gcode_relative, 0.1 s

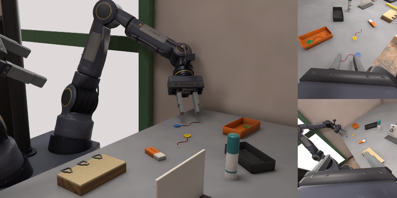R 384 -275 234, 23 85 -48, 83 -42 -35, 110. L 512 208 41, 46 -59 -67, -79 -62 0, 37. Camera 936 -723 340, -51 82 -25, 85 53 1

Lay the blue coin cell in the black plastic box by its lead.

T2 G91 G1 X1.7 Y-1.8 Z-3.2 A-0.1 B0.4 C-1.3 S25.8
